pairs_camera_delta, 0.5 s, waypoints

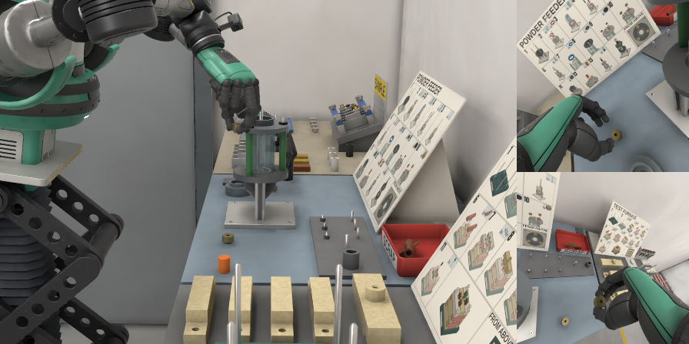R -37 -84 1263, -2 96 27, 75 19 -63, 13, tips 15 32 124, 24 61 125, 7 61 125, -10 42 56, -22 41 51. L 33 -12 1639, 0 96 27, -100 0 2, 28, tips 15 -25 125, 24 -68 125, 6 -68 125, -10 -40 66, -21 -39 60. Base. Camera 475, 1 -97 -26

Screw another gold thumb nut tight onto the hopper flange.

R: position x=+74 y=-69 z=+123 rotation rx=-0.3 ry=+21.7 rz=+6.1 grip=-13 thumb thumb_x=+2 thumb_y=+17 thumb_z=-5 index index_x=-2 index_y=-8 index_z=-3 middle middle_x=+0 middle_y=-8 middle_z=-3 ring ring_x=-1 ring_y=+0 ring_z=+0 little little_x=+0 little_y=+0 little_z=+0 | L: position x=+0 y=+0 z=+0 rotation rx=-0.1 ry=+0.0 rz=+0.0 thumb thumb_x=+0 thumb_y=+0 thumb_z=+0 index index_x=+0 index_y=+1 index_z=+0 middle middle_x=+0 middle_y=+1 middle_z=+0 ring ring_x=+0 ring_y=+0 ring_z=+1 little little_x=+0 little_y=+1 little_z=+0 | base forward=+0 left=+0 turn_left=+0.0
